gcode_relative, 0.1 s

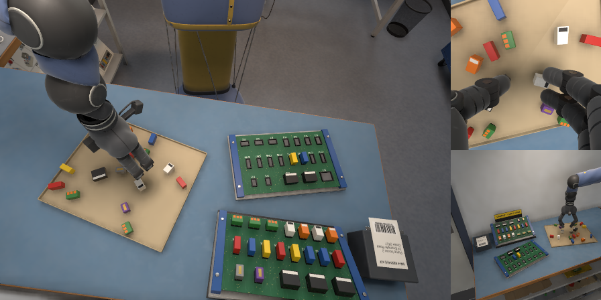R 736 -274 105, 1 2 -100, 74 68 2, 39, tips 0 -31 176, 15 30 178, -15 30 178. Camera 986 -111 657, -42 13 -90, 12 99 9

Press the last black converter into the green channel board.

G91 G1 X-0.4 Y-22.8 Z-8.8 A0.1 B0.1 C-5.4 S39.0
